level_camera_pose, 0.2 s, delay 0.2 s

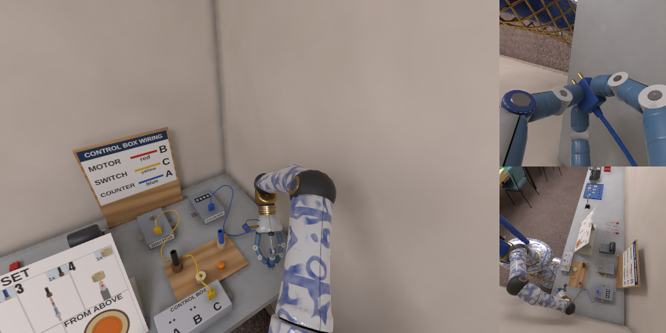R 72 706 481, 8 74 -67, -8 67 73, 14, tips 0 -8 144, 18 6 145, -17 6 145. Base. Head -33 35. Camera 1547, 0 57 82, 100 0 0
R518677370508574433492567573014t500500500i500500500m500500500 B500500500 E500500

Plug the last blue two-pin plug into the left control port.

R516664371503585447484553583000t500502499i485498493m515498493
